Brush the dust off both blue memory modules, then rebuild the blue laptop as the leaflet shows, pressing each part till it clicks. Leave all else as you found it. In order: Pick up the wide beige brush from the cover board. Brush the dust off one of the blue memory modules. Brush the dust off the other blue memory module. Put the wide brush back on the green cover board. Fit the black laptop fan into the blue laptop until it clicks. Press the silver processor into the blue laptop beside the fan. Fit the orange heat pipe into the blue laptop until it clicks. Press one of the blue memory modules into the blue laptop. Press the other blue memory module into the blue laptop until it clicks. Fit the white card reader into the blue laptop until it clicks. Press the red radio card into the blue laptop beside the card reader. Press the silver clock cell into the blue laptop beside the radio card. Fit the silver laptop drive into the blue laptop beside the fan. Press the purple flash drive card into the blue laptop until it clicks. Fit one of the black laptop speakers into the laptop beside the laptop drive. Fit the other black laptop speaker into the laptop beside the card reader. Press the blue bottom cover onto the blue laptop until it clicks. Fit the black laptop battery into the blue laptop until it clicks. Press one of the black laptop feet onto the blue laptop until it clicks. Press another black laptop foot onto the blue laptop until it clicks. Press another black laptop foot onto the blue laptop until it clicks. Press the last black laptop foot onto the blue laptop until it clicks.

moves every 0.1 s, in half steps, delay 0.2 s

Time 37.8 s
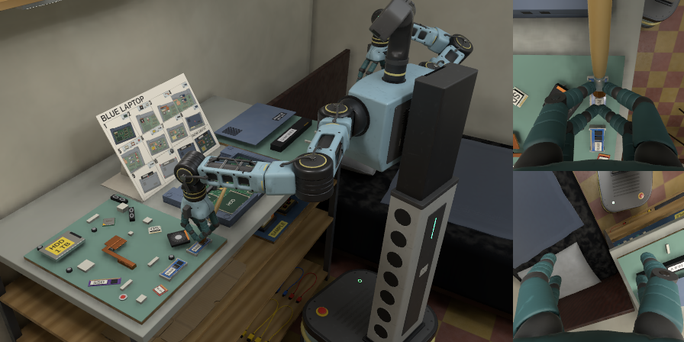C532 R611672687500600500415500447112t519434631i519566631m481566631r481434631e682645690 L461714512504600508585501448006t519512630i519490631m481495630r481505629e533652489

L506500521
L521498541
L530500550
L535498549
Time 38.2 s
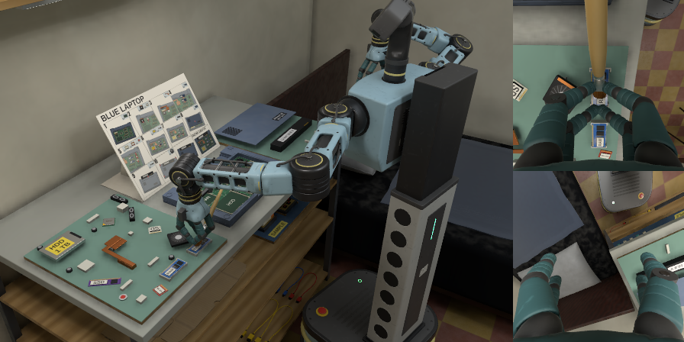C532 R611672687500600500415500447112t519434631i519566631m481566631r481434631e682645690 L461714513504600508585500448006t519512630i519490631m481495630r481505629e532651490

L531500537
hold
hold
hold
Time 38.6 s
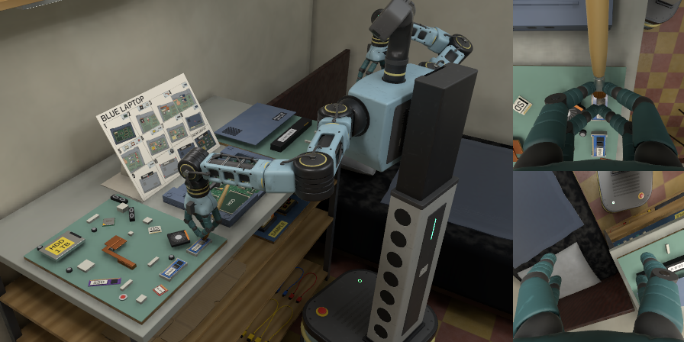C532 R611672687500600500415500447112t519434631i519566631m481566631r481434631e682645690 L466714520504600507585501448006t519512630i519490631m481495630r481505629e535651489

hold
hold
Lt500482491i500529482m500524485r500476485
L501498502499500498500t500477488i500535476m500530479r500470479
L501500502i500536475m500531478r500470478
